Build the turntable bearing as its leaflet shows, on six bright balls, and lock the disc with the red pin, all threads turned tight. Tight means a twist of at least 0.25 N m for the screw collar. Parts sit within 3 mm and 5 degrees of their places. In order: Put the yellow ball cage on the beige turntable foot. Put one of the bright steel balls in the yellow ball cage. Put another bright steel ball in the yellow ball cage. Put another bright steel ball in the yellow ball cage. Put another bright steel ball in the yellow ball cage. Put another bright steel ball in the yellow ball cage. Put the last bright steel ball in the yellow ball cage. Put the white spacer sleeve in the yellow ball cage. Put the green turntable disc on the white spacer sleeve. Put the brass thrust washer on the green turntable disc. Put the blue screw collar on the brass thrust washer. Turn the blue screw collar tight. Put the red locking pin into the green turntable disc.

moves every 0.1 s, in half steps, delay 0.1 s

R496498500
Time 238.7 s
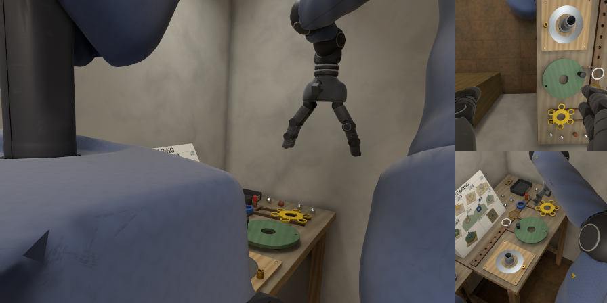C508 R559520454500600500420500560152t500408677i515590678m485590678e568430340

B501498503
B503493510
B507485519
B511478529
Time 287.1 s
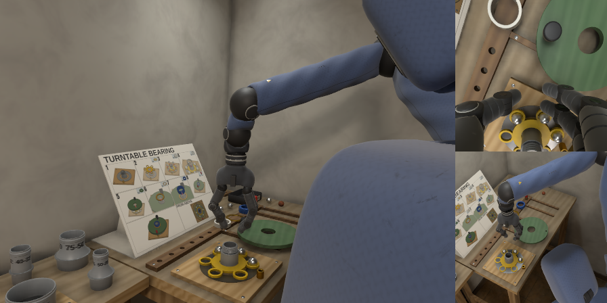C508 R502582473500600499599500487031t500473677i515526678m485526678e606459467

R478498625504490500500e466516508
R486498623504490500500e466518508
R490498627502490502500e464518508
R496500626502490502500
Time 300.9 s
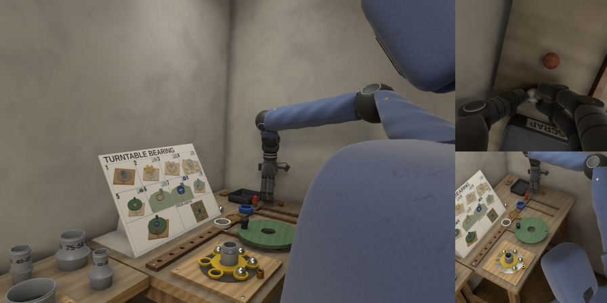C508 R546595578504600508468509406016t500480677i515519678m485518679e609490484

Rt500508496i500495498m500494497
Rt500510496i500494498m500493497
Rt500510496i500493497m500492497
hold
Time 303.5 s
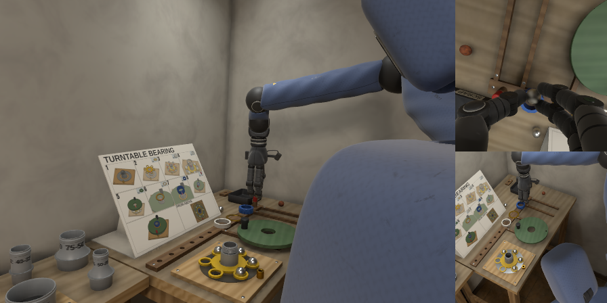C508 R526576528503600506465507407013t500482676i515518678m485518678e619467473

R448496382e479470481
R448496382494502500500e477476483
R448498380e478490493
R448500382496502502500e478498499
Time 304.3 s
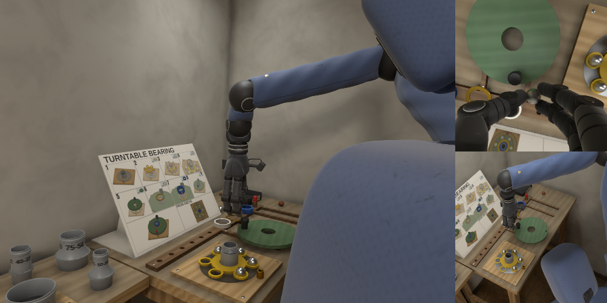C508 R503576474502600503462504407013t500482676i515518678m485518678e607459468

R450500384494502500500e454502496
R448498382e448502494
R449498386496502502500e448504494
R455506398e450508496
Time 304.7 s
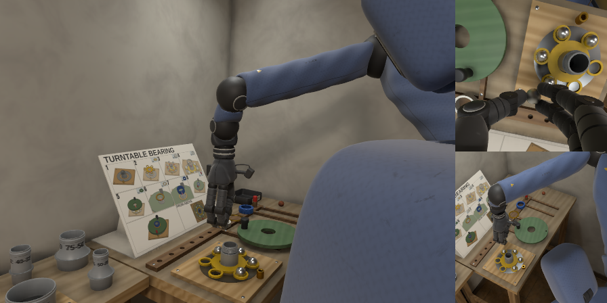C508 R492577449501600501461502408013t500482676i515518678m485518678e595458465

R464514416e454512500
R477526447e466520508
R489534475e483526515
R496524490e493520512
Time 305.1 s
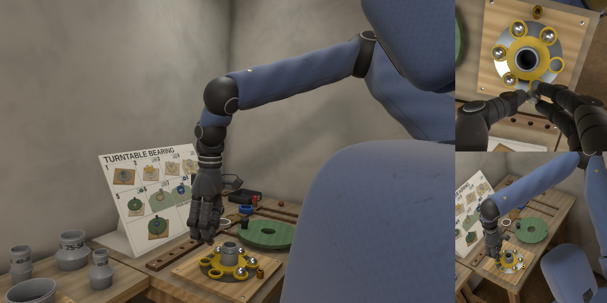C508 R487581437501600501461501408013t500482676i515518678m485518678e587461465

R498506496e502508508
Re504504506
hold
hold
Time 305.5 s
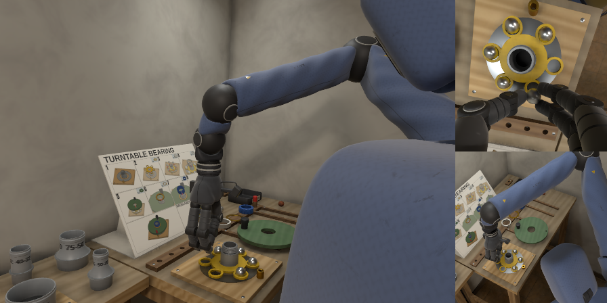C508 R487583436500600500461500408013t500482676i515518678m485518678e586462466

hold
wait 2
R500500498
hold
hold
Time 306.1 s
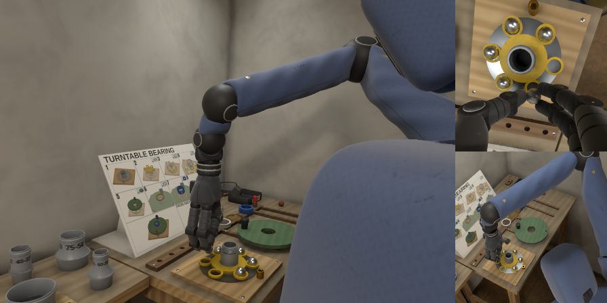C508 R487584436500600500461500408013t500482676i515518678m485518678e586462466

hold
R498516498
R498534498
R498532498
R498520498t500507498i500494498m500495499
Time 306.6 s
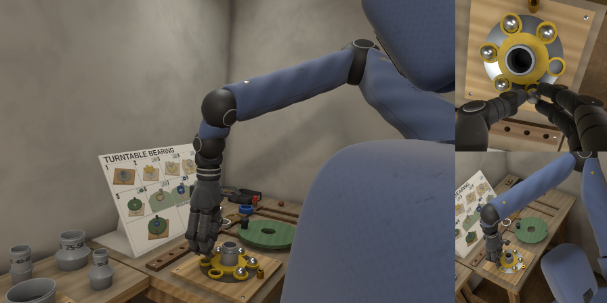C508 R487589436501600500461500408013t500482676i515518678m485518678e585466468

R500508496t500502499i500498499m500498499e502506506
R500502496t500499500i500501500m500501500e504502504
Rt500498500i500502500m500502500e502502502
R498500500500500500500t500497500i500503500m500503500
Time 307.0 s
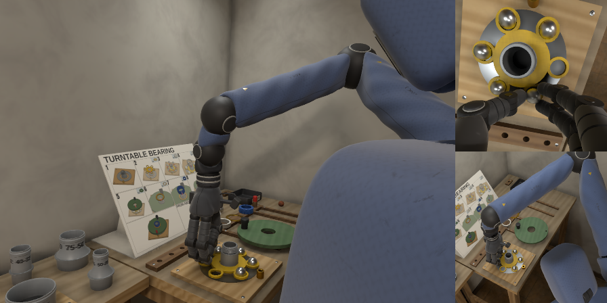C508 R487591436500600500461500408016t500481676i515519678m485518678e584466468

hold
R500498498
hold
hold
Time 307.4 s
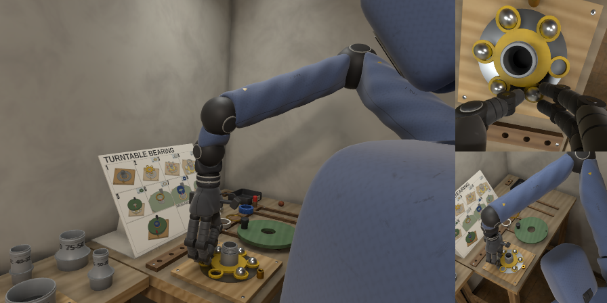C508 R487591436500600500461500408021t500478676i515522678m485521678e585466468

Ri500499500
hold
hold
R500466500
R500432506t500496500i500504500m500504500e525464483
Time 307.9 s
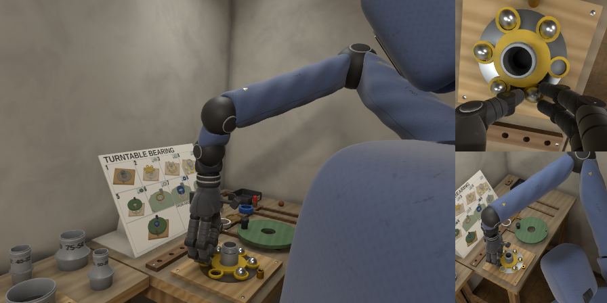C508 R487588436500600500461500408020t500478676i515521678m485521678e585465468

R505416526500492500500t500495500i500505500m500505500e539454478
R512422549500482500500e545460482
R520446583500464500500e550472490
R525472609500448500500t500499500e546482496
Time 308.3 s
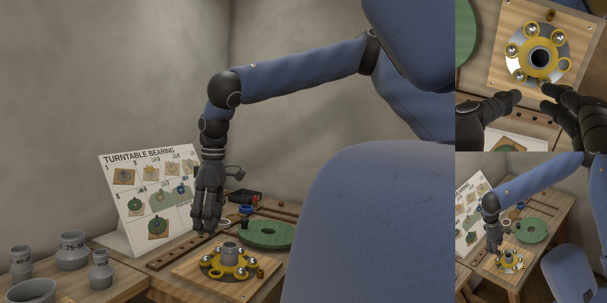C508 R491572451500600500481500402030t500473676i515526678m485526678e595456464

R528488623500444500500e538490500
R528494623500446500500e528494501
R524498623502448500500e514498499
R518498625502446500500e502500498
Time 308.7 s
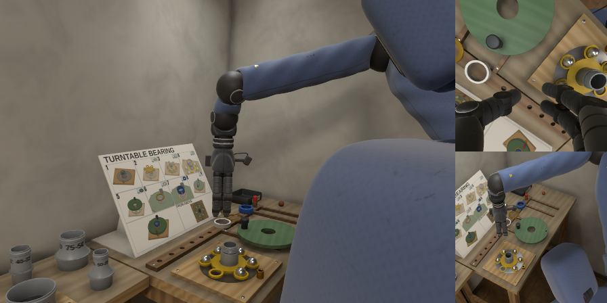C508 R496571476500600499517499401030t500473677i515526678m485526678e603454464

R510498626502446502500e492502500
R504498626502446504500e484506503
R500500628500446504500e470510503
R494500628500448506500e456514504
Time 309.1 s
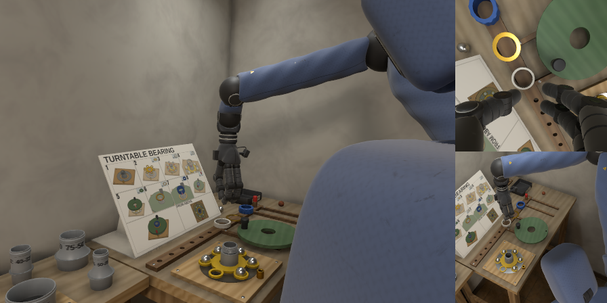C508 R497571508498600496559498420030t500473677i515526678m485526678e599455464

R486498629500448506500
R484500623500448506500
R483510613500446506500e431554521
R485522597500450506500e440576535
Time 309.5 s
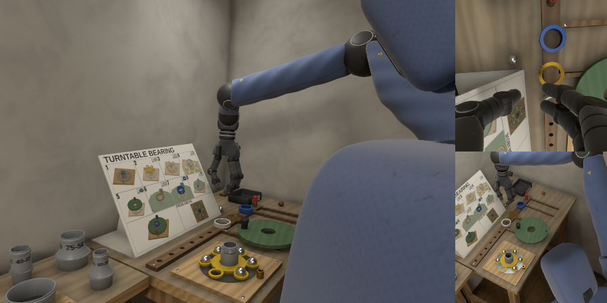C508 R495573535496600492586500449030t500473677i515526678m485526678e585461465

R489540567500470504500e456582540
R494548538502488502500e476578541
R495550514e492566536
R496546504e495548526
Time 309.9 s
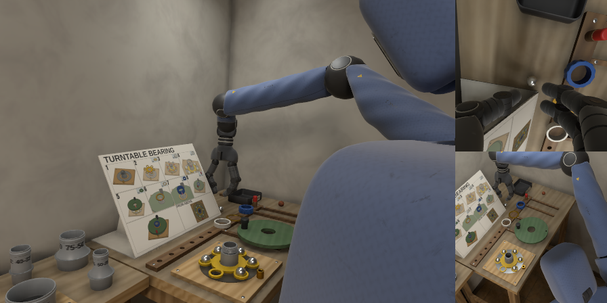C508 R493583543495600492591501458030t500473677i515526678m485526678e581476473

R498528498e495530516
hold
hold
hold
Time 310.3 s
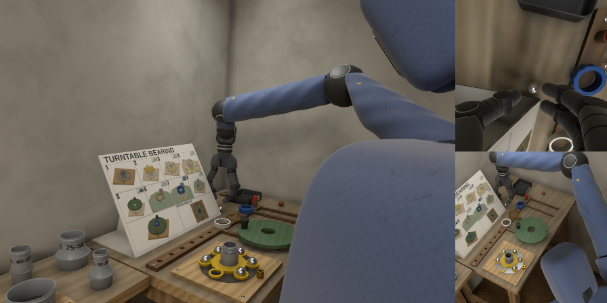C508 R493586543495600492591501458030t500473677i515526678m485526678e581479475

hold
R500516496
R500534492
R500534494
R500526496
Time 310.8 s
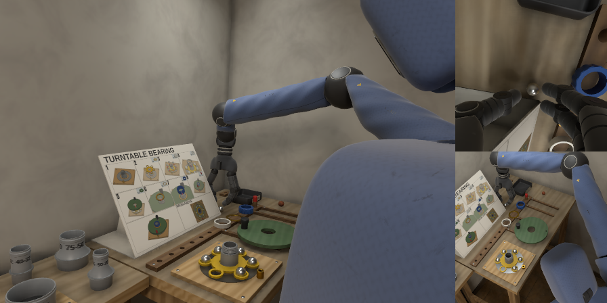C508 R493591543495600492591501458030t500473677i515526678m485526678e582482476

R500522496
R500516496
R498506498
R498500498
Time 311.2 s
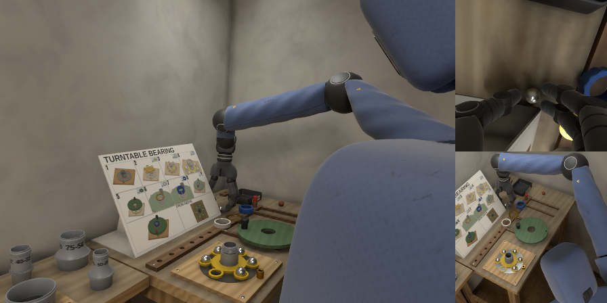C508 R493596542495600492591501458030t500473677i515526678m485526678e583484478

hold
Rt500504500i500497500m500496500
Rt500505500i500496500
Ri500496500m500496500
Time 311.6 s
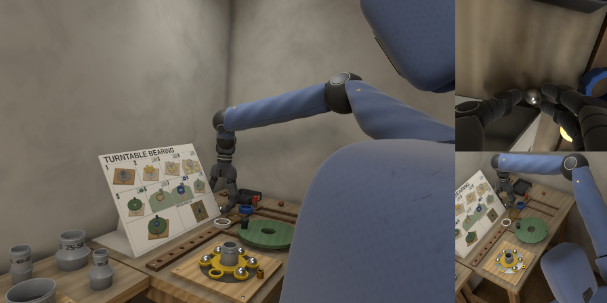C508 R493596543495600492591501458025t500476677i515524678m485523678e583484478

Rt500505500i500496500m500495500
Rt500505500i500496500
Rt500505500i500496500m500495500
Rt500500501i500496500m500499500
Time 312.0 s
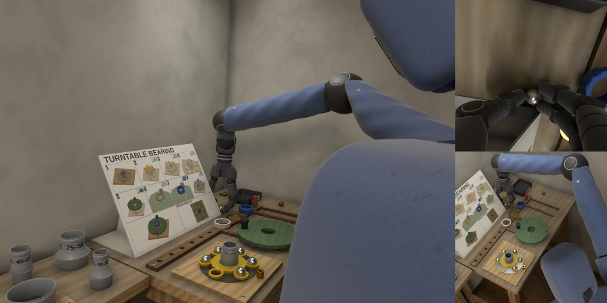C508 R493596543495600492591501458016t500481677i515519678m485519678e583484478

Rt500499500i500496500m500501500
Rt500503499i500499500m500498499
Rt500508497i500498499m500495499
hold
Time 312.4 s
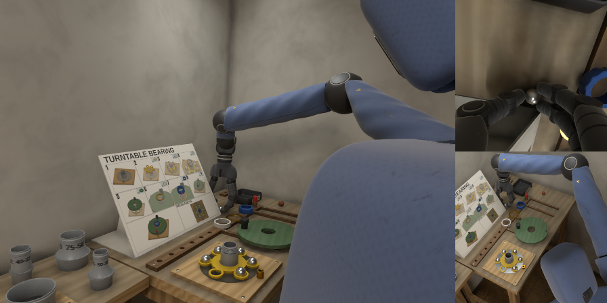C508 R493596543495600492591501458015t500481677i515519678m485519678e583484478

Rt500507497i500496498m500495498
Rm500494498
Rt500507498i500495498
hold
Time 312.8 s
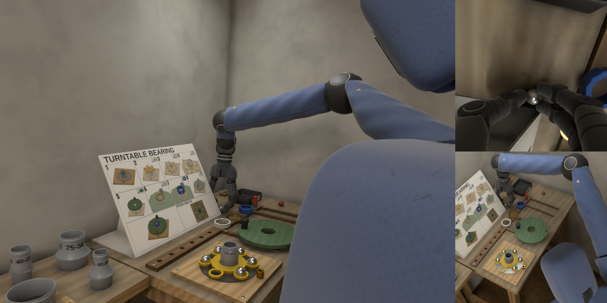C508 R493596543495600492591501458014t500482676i515518678m485519678e583484478

hold
R500494498
R500488498
R500462496
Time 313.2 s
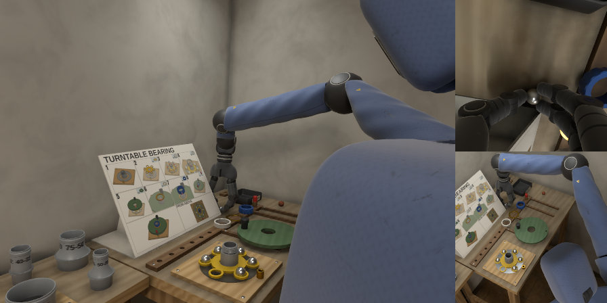C508 R493594543495600492591501458014t500482677i515518678m485519678e583484477

R498434496
R498414492m500493498
R499410482t500508497i500494499
R500420456500504498500t500509496i500494498m500492497
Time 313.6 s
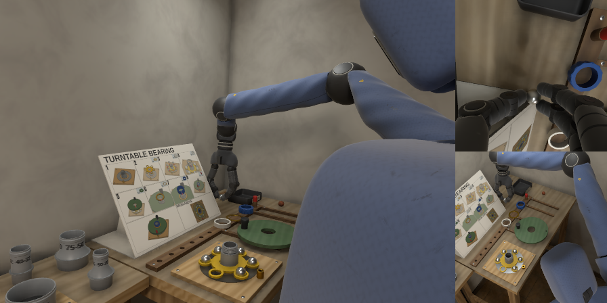C508 R493576540495600493591502458014t500482677i515518678m485519678e583475473

R498436424500508498500m500491497
R499462396502512496500t500510496i500493497
R500484382502514496500
R498494376500514498500e548484498
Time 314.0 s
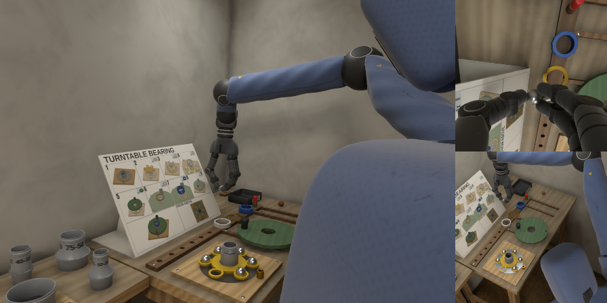C508 R493569517496600496586501449013t500483676i515518678m485519678e594466470

R498498374498514498500
R498498372500514498500
R496498372500514498500
R498498372500514498500e514494499
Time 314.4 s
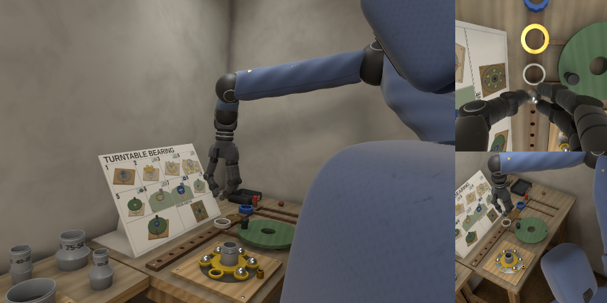C508 R493569490497600497580501440013t500483676i515518677m485519678e603463470

R498498372498514496500e506494498
R498498374498514498500e500496498
R498500372500514498500
R498498372500514498500
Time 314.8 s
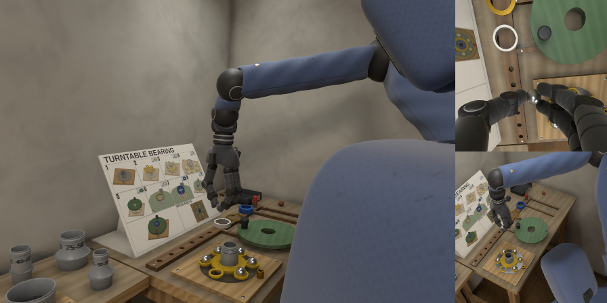C508 R494569462498600499573501432013t500483676i515518677m485519678e604460468

R496498372498514496500
R496500374498514496500e474494491
R496502376500514498500
R499510390500512498500
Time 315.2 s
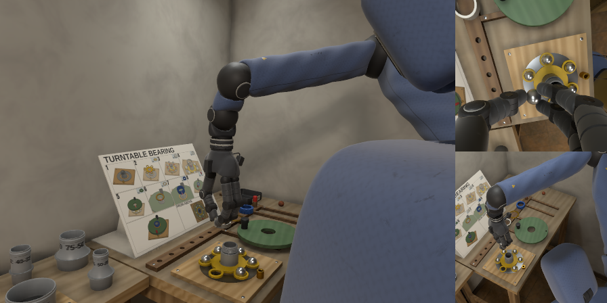C508 R493570435499600501566501425013t500483676i515518677m485519678e598458466

R497524404498512498500
R497538434498508498500
R498548460e471526511
R499550478e479528515
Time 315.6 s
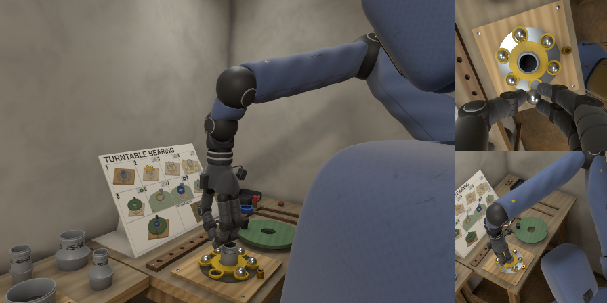C508 R493577424500600501562500422013t500483676i515518677m485519678e590461466

R500542490e485528517
R500526496e493520512
hold
R498498496
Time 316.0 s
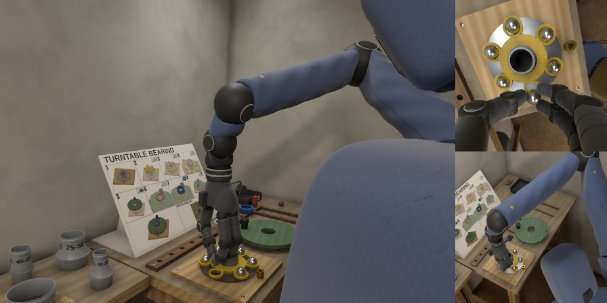C508 R493584423500600500562500422013t500483676i515518677m485519678e587465468

hold
hold
hold
R498516498
R496532500
